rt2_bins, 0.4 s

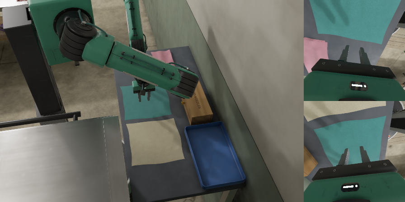R 360 -97 927, 0 1 -100, -99 17 0, 35. L 390 85 923, 0 1 -100, -98 19 0, 33. Base. Camera 46 -1118 2126, 22 62 -75, 94 -34 0

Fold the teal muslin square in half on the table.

0 127 128 128 128 128 128 174 127 128 128 128 128 128 177 135 98 130
